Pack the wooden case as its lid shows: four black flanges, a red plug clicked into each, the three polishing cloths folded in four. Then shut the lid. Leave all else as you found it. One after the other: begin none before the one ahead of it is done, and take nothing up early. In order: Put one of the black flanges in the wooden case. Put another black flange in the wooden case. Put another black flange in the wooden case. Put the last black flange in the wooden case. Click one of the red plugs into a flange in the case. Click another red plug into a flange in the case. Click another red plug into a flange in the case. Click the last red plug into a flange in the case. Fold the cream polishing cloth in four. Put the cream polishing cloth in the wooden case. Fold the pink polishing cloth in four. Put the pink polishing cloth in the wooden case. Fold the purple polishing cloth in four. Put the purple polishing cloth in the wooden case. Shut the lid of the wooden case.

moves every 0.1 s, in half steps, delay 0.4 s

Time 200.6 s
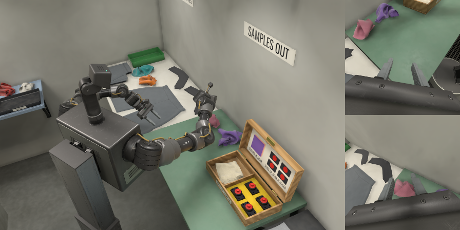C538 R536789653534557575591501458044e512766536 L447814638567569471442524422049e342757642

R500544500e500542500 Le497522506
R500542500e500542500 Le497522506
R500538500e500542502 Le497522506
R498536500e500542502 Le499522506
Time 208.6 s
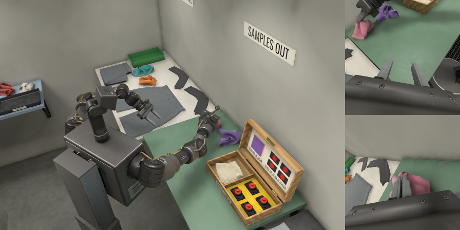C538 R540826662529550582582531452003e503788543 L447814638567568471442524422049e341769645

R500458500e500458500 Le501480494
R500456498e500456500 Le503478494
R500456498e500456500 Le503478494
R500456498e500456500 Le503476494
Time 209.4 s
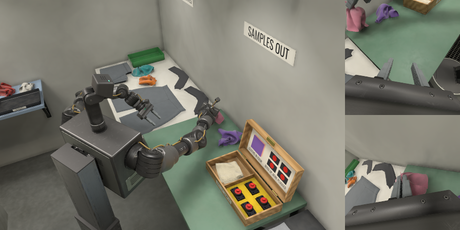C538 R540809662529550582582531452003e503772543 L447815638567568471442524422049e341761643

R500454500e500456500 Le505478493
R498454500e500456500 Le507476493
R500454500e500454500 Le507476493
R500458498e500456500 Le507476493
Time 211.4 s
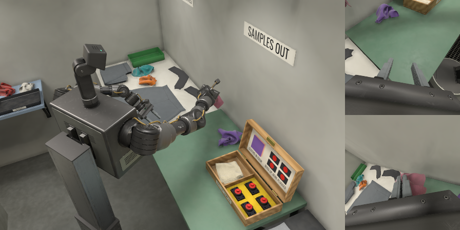C538 R540779662529550582582531452003e502741544 L447814638567568471442524422049e346744638

hold
hold
R497500495500498500500
R493500491500496500500
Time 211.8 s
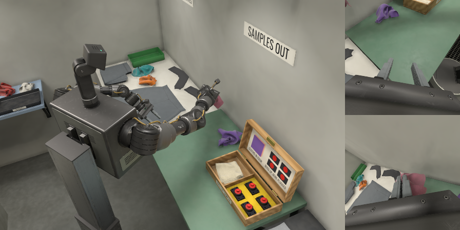C538 R540779662529550582582531452003e502741544 L448814638567568471442524422049e346744638

R487500484500492500500
R480500476500488500500
R473500467500484500500
R466502462500480500500
R457502452500476500500
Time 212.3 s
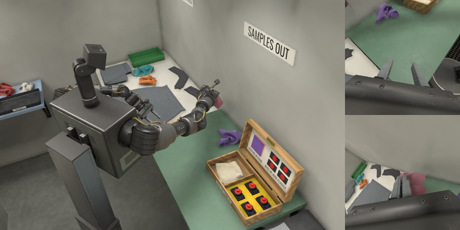C538 R538779660526550583584531455003e504744541 L447814638567568471442524422049e346744638

R452502445500472500500
R449502441500470502500
R447502440500468502500
R445502438502468500500
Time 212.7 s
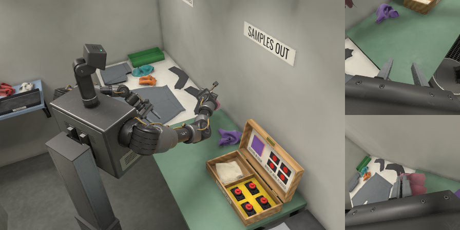C538 R532780653516550585589531465003e509752531 L448814638567568471442524422049e346744638

R445504438500468500500e525516447
R445504438500468502500e524510451
R445502438500468502500
R445504438500470502500
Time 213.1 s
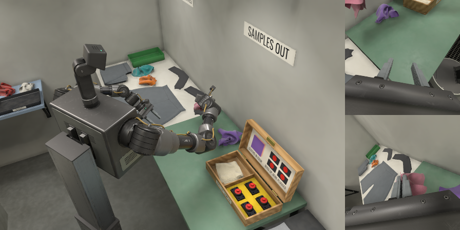C538 R521780640498550587594531484003e514759519 L448814638567568471442524422049e346744638

R447502440500470500500
R454504446500472500500
R459502453500476500500
R468502462500480502500
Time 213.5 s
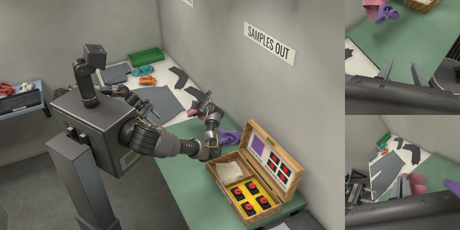C538 R510781628480550584595531504003e518761509 L448814638567568471442524422049e346744638

R474500471500484502500
R483500481500490500500
R488500488500494500500
R495500493500496500500
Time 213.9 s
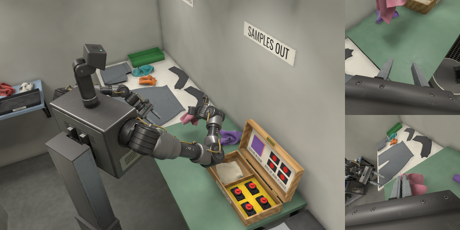C538 R502782618466550580593531520003e520762503 L448814638567568471442524422049e346744638

hold
hold
hold
hold
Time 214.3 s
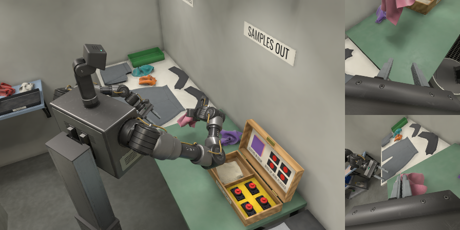C538 R499782615462550578592532524003e520762502 L448814638567568471442524422049e346744638

hold
hold
hold
hold
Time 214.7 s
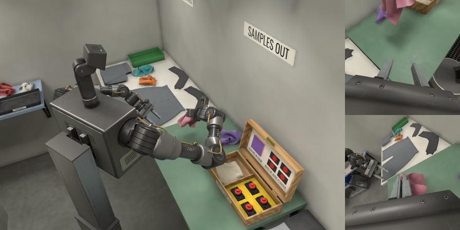C538 R499782615462550578592531525003e520762502 L448814638567568471442524422049e346744638

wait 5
L502500498
L507502495503498496500
L514504490508494491500
L520508487510490488500
L527508482513486484500
L534510479515484480497
L538512476518482477500
L538512476518480477500
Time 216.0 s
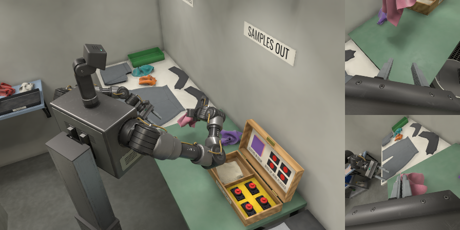C538 R499782615462550578592532525003e520762502 L450815637572566476446530421049e344747636

L538512476518480477500
L538510476518480475500
L538510476520480475500
L536510476520480477500
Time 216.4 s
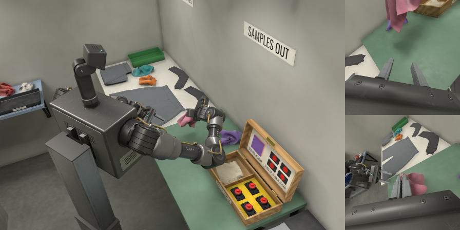C538 R499782615462550578592531525003e520762502 L458818632582556492461546420046e342757630

R500500500 L536510476518480477500
L536510476518480477497
L538506476518482477500
L538500480517484481500
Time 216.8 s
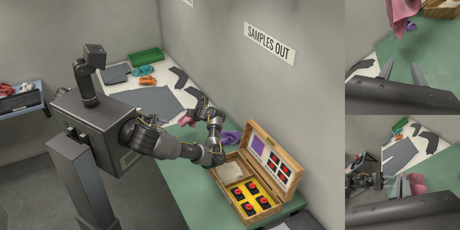C538 R499782615462550578592531525003e520762502 L466820627590542511481561424046e343769619

L541490485510488488500
L542482491505494495500
L539480496e534498502
L533484497e529494507
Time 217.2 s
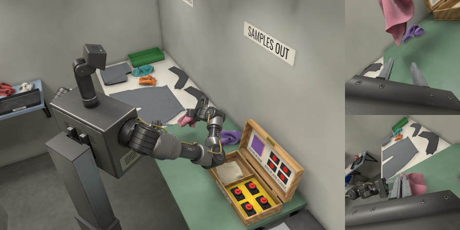C538 R499782615462550578592531525003e520762502 L473821623593525526500572430043e350780607

L522488500
L512492498
hold
hold
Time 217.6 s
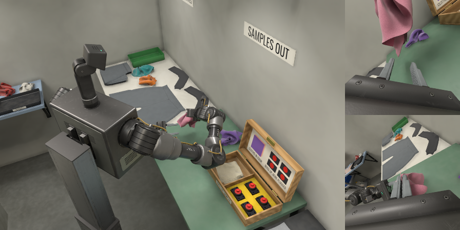C538 R499782615462550578592531525003e520762502 L481817622593522529503573432043e357781605

hold
hold
hold
hold
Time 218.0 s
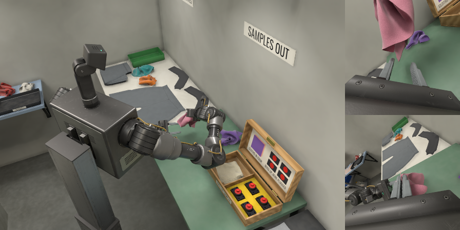C538 R499782615462550578592531525003e520762502 L483816621593522529503573432043e359781605

L502498500
L504498501
L510498504
L513498506500500500497
L521496508
L523498508
L527496509
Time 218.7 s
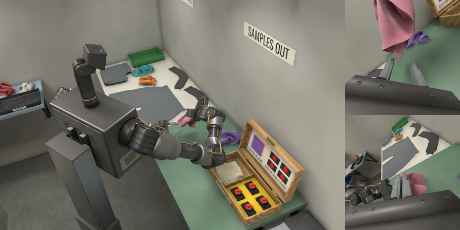C538 R499782615462550578592531525003e520762502 L484816622593522529503573432043e359781606

L524496512
L521496510
L515498507
L512498504500500500497
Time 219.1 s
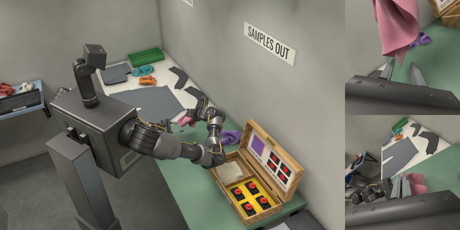C538 R499782615462550578592531525003e520762502 L489815624593522529503573432040e364780606

L508498503
hold
hold
L500498500
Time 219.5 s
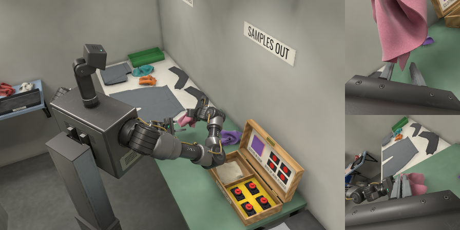C538 R499782615462550578592531525003e520762502 L492815625593522529503573432040e368779606

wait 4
L500500500500500498462
hold
L500500500500500500500
hold
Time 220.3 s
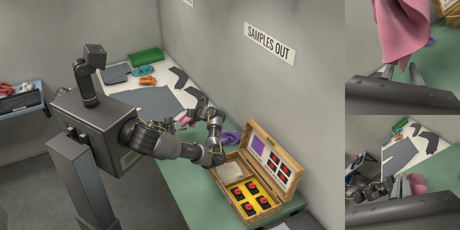C538 R499782615462550578592531525003e520762502 L493815625593522529503573432037e368779606

hold
hold
hold
hold
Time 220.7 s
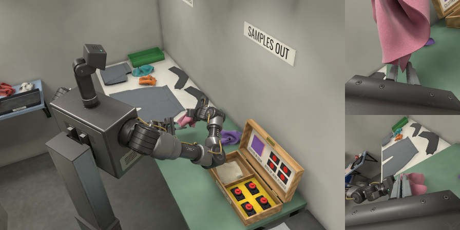C538 R499782615462550578592531525003e520762502 L493815625593522529504573432006e368779606

hold
hold
hold
hold
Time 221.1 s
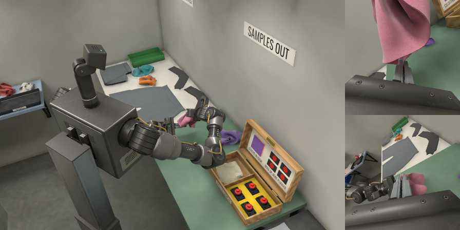C538 R499782615462550578592531525003e520762502 L493815625593522529504573432002e368779606

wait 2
L496496501502500502500
L491492503501500504500
L483482507505498507500
L475476514508496512500
L466466519510496516500
L460458522511496520500
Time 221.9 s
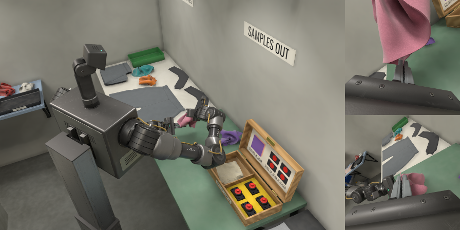C538 R499782615462550578592532525003e520762502 L492814626593523529503574432002e367779606

R500500502 L455452525514494523500
R500500502502500500510 L455450525516494525500
R500500500502500500506 L460448520514494523500
R500500498500500500516 L469448513513494520500e486468534
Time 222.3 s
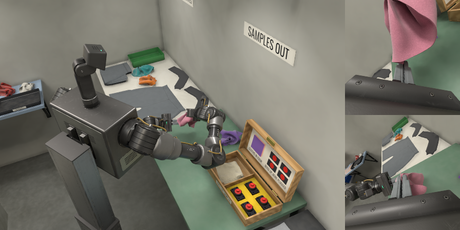C538 R499782615462550578592532525003e520762502 L485808629589531533497578437002e361775612

R501498496 L478450509511496518500
R501500496500500500521 L485452506509496518500
R503504492 L489452502510496516500
R506506491 L492452499510496514500
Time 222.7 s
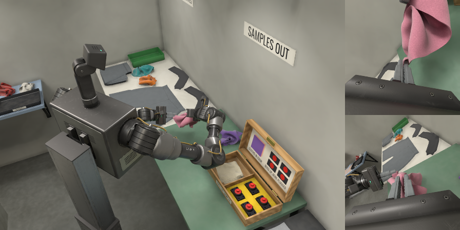C538 R499782615462550578592531525009e520763502 L477797633582541541486583445002e355769620

R511514486504492490500 L495456495508496512500
R515522480507484481504 L499454494505498507500
R520528475510480475500 L501458492501500504500
R521532471511478473500 L504460490501500504500
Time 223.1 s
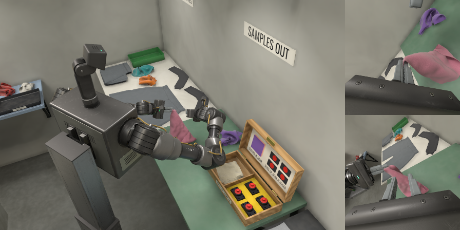C538 R500782614462550578592531525030e521763500 L474787634576547546478584450002e357765624

R521534469511478473500 L504460488501498504500
R521534469511478473505 L506458489503498505500
R521534469510478475500 L506460489503500505500
R523534471510478475500 L504460488503500505500
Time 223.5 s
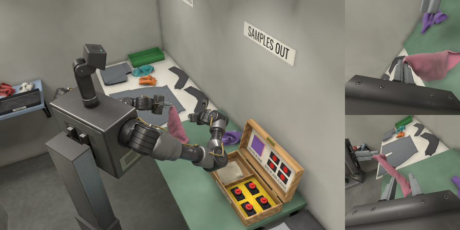C538 R504788609460551576591515538034e523762496 L474778633573548548475584452002e359763625

R523534471511478473500 L504460488501500504500
R521532471511480473504 L504460490501498504500
R523534469511480473500 L504458488503498505500
R523534469510478475500 L504458488
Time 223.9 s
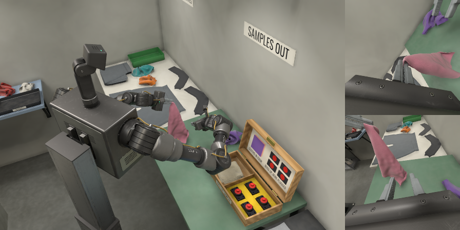C538 R508795603458553573585495553039e526760491 L475770630571550549473585454002e365766622

R523532471510480475500 L504462490503498505500
R518528475508482477503 L501466492
R516524478507484481500 L501470492501498504500e560510435
R513518484506488487500 L501476494e548502453
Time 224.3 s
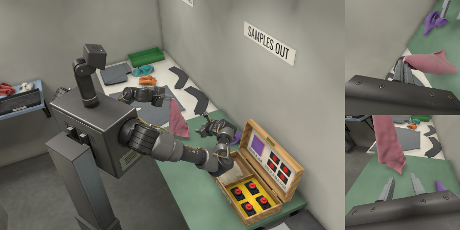C538 R513802597457555571573475564043e528759488 L476762628570551550471585455002e378776606

R508512489504492490500 L501482496502500502500e531500475
R505508493501496494500 L500490498e516500488
R502504498 Le507500495
hold
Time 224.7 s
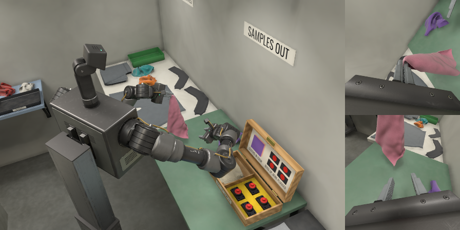C538 R517807592456557569561462569046e529757485 L476756627568552552470584455002e390779592

hold
R498498500
hold
hold
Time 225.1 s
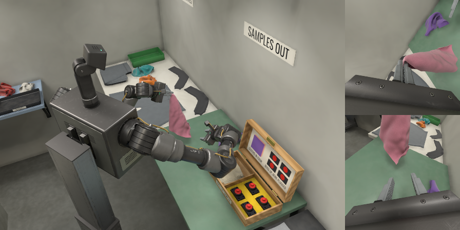C538 R517808591457558569559460570046e530757485 L477754627568552552469584456002e392779590

hold
hold
hold
hold
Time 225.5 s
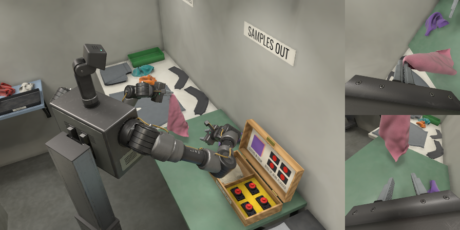C538 R517808591457558569559460570046e529757485 L477754626568552552469584456002e392779590

hold
hold
R500500500
hold
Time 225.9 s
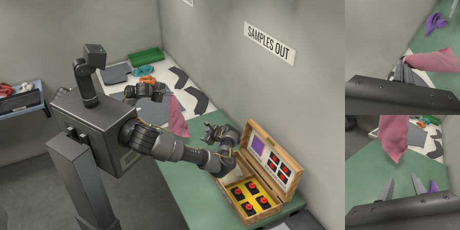C538 R517808591457558569559460570046e529757485 L477754626568552552469584456002e392779590

hold
hold
hold
hold
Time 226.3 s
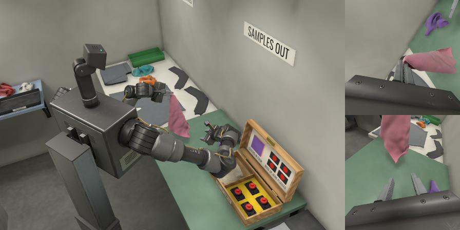C538 R517808591457558569559460570046e529757485 L477754626568552552469584456002e392779590

hold
hold
hold
hold
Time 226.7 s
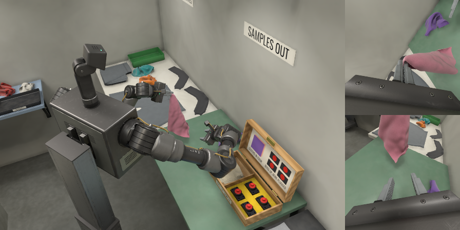C538 R517808591457558569559460570046e529757485 L477754626568552552469584456002e392779590

hold
hold
hold
hold
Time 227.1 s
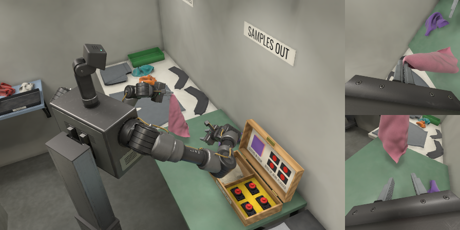C538 R517808591457558569559460570046e529757485 L477754626568552552469584456002e392779590

hold
hold
hold
hold
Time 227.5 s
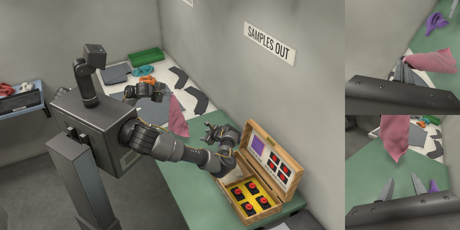C538 R517808591457558569559460570046e529757485 L477754626568552552469584456002e392779590

hold
hold
hold
hold
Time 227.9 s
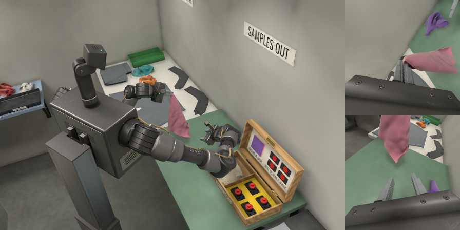C538 R517808591457558569559460570046e529757485 L477754626568552552469584456002e392779590

hold
hold
hold
hold
hold
